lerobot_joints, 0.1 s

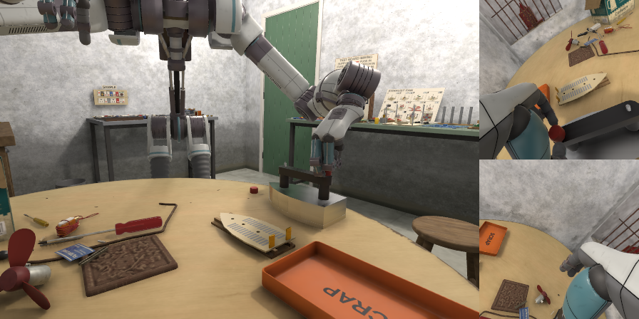R joints 81 58 -51 131 -127 93 -120, 613 -211 423, 0 0 -100, 100 0 0, 119, tips 21 -14 152, 30 130 154, 6 130 155. L joints 36 42 -16 99 66 -72 -36, 659 315 115, 0 2 -100, -60 80 2, 18, tips 24 -31 133, 25 -86 135, 9 -54 92. Torso joints 504. Base. Camera 1236 -54 291, -95 25 -21, 25 97 0
{"right_j1.pos": 80.7, "right_j2.pos": 58.0, "right_j3.pos": -51.4, "right_j4.pos": 130.9, "right_j5.pos": -126.8, "right_j6.pos": 93.0, "right_j7.pos": -119.7, "right_grip.pos": 100, "right_thumb_x.pos": 21.3, "right_thumb_y.pos": -13.6, "right_thumb_z.pos": 151.9, "right_index_x.pos": 30.0, "right_index_y.pos": 129.6, "right_index_z.pos": 153.6, "right_middle_x.pos": 5.7, "right_middle_y.pos": 130.3, "right_middle_z.pos": 154.5, "left_j1.pos": 36.0, "left_j2.pos": 42.4, "left_j3.pos": -16.0, "left_j4.pos": 98.8, "left_j5.pos": 66.1, "left_j6.pos": -71.6, "left_j7.pos": -36.5, "left_grip.pos": 15, "left_thumb_x.pos": 23.6, "left_thumb_y.pos": -31.2, "left_thumb_z.pos": 133.0, "left_index_x.pos": 25.2, "left_index_y.pos": -85.6, "left_index_z.pos": 135.4, "left_middle_x.pos": 8.8, "left_middle_y.pos": -54.4, "left_middle_z.pos": 92.1, "t1.pos": 503.6, "forward.pos": 0.0, "left.pos": 0.0, "turn_left.pos": 0.0}

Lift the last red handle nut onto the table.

{"right_j1.pos": 80.7, "right_j2.pos": 58.1, "right_j3.pos": -51.3, "right_j4.pos": 130.9, "right_j5.pos": -126.7, "right_j6.pos": 92.9, "right_j7.pos": -119.8, "right_grip.pos": 100, "right_thumb_x.pos": 21.2, "right_thumb_y.pos": -13.5, "right_thumb_z.pos": 151.9, "right_index_x.pos": 30.0, "right_index_y.pos": 129.5, "right_index_z.pos": 153.6, "right_middle_x.pos": 5.7, "right_middle_y.pos": 130.2, "right_middle_z.pos": 154.5, "left_j1.pos": 44.0, "left_j2.pos": 42.1, "left_j3.pos": -21.6, "left_j4.pos": 89.6, "left_j5.pos": 79.6, "left_j6.pos": -81.9, "left_j7.pos": -63.1, "left_grip.pos": 14, "left_thumb_x.pos": 23.7, "left_thumb_y.pos": -31.4, "left_thumb_z.pos": 133.0, "left_index_x.pos": 25.2, "left_index_y.pos": -83.6, "left_index_z.pos": 135.4, "left_middle_x.pos": 8.8, "left_middle_y.pos": -54.0, "left_middle_z.pos": 92.0, "t1.pos": 503.6, "forward.pos": 0.0, "left.pos": 0.0, "turn_left.pos": 0.0}
